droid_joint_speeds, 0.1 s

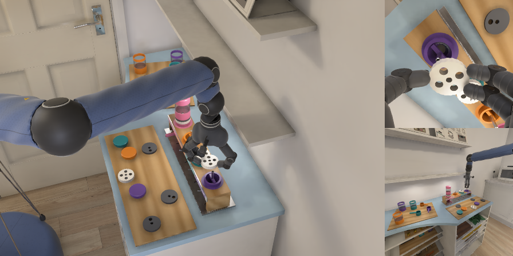R joints 115 55 -123 85 -75 17 -15, 821 -543 142, 4 6 -100, -68 73 2, 47, tips 0 -37 161, 15 33 160, -15 32 160. Torso joints 641. Camera 363 -1403 1152, 31 68 -66, 90 -43 -1

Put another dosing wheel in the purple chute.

[-0.01, 0.12, 0.03, -0.03, 0.06, 0.05, -0.12, 0.79, 0.000, 0.000, 0.000, 0.000, 0.000, 0.000, 0.000, 0.000, 0.000, 0.000]
